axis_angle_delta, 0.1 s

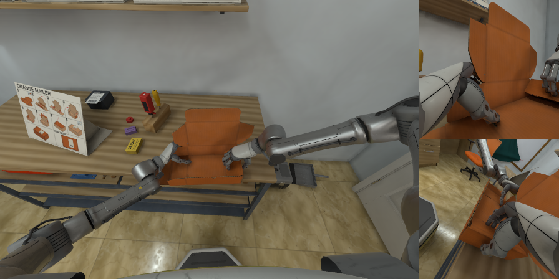R 505 -147 853, 1 2 -100, 14 99 2, 51, tips 14 21 134, 25 85 136, 7 90 135, -11 87 131. L 603 67 849, 22 -82 -53, -79 17 -59, 94, tips 11 -3 135, 25 -115 134, 7 -113 135, -11 -113 131. Base. Head -3 50. Camera 130 -4 1505, 64 -3 -77, -5 -100 0

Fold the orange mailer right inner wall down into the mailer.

right position: 1.4 -0.1 -1.3; rotation: -0.09 0.02 1.00 5.5; gripper: 4.3; thumb: 0.0 0.4 -0.1; index: -0.1 -0.5 -0.1; middle: 0.0 -0.4 0.0; ring: 0.0 0.0 0.0
left position: 0.0 -0.2 -0.6; rotation: 0.44 -0.89 -0.08 0.8; gripper: 10.1; thumb: -0.1 0.7 -0.1; index: 0.1 -0.4 -0.2
base: 0.0 0.0 0.0
head: -0.1 0.0
